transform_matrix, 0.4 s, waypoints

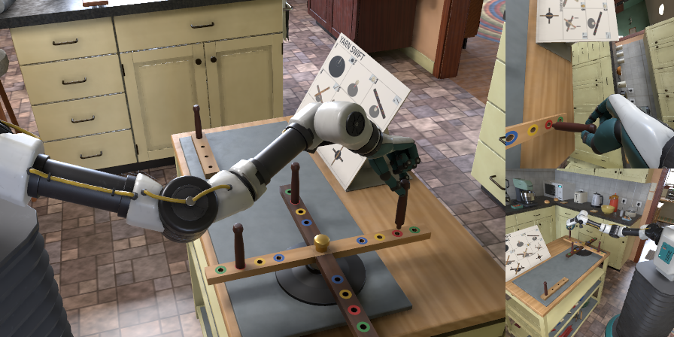R 439 -798 195, -11 -53 -84, 98 -22 1, 2, tips 15 35 124, 16 60 125, 7 45 63, -10 43 56, -21 40 53. Base. Camera -501 -855 841, 78 31 -55, 35 -94 -3
matrix: 0.184 0.977 -0.112 0.439 0.818 -0.215 -0.533 -0.798 -0.545 0.007 -0.838 0.195; gripper: 0.002; thumb: 0.015 0.035 0.124; index: 0.016 0.060 0.125; middle: 0.007 0.045 0.063; ring: -0.010 0.043 0.056; little: -0.021 0.040 0.053
base: 0.000 0.000 0.000

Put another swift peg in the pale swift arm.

matrix: 0.193 0.976 -0.096 0.438 0.818 -0.215 -0.533 -0.797 -0.542 0.024 -0.840 0.171; gripper: 0.000; thumb: 0.017 0.050 0.119; index: 0.018 0.046 0.120; middle: 0.007 0.045 0.062; ring: -0.011 0.043 0.055
